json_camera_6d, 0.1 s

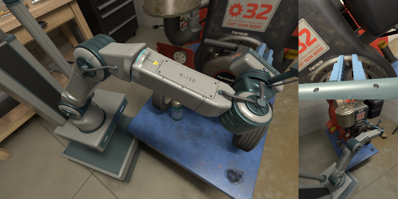R 310 -129 367, 56 -70 44, 77 64 4, 15. Base. Camera 775, -15 -60 -78
{"arm": {"position": [0.310, -0.129, 0.367], "rotation": [0.304, -0.315, -0.899, 0.769, 0.638, 0.037], "gripper": 0.015}, "base": [0.000, 0.000, 0.000]}

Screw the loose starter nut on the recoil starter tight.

{"arm": {"position": [0.306, -0.136, 0.361], "rotation": [0.305, -0.315, -0.899, 0.768, 0.639, 0.037], "gripper": 0.015}, "base": [0.000, 0.000, -0.001]}
